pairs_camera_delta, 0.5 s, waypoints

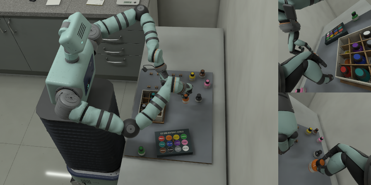R 249 16 1679, 10 62 78, 82 -50 29, 9, tips 13 23 104, 13 53 106, 5 38 52. L 149 -21 1754, 10 62 78, -59 -60 55, 16, tips 13 -19 104, 12 -59 105, 5 -37 61. Base. Camera 1482, -9 -62 -78

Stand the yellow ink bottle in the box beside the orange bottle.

R: position x=-139 y=-13 z=+27 rotation rx=-1.5 ry=-10.6 rz=-12.4 grip=-9 thumb thumb_x=+2 thumb_y=+20 thumb_z=-7 index index_x=+3 index_y=-19 index_z=-7 middle middle_x=+0 middle_y=+0 middle_z=+1 | L: position x=+146 y=-111 z=+71 rotation rx=+0.1 ry=-0.5 rz=-0.1 grip=-1 thumb thumb_x=+0 thumb_y=+0 thumb_z=+0 index index_x=+0 index_y=+0 index_z=+0 middle middle_x=+0 middle_y=+1 middle_z=+1 | base forward=+0 left=+0 turn_left=+0.0
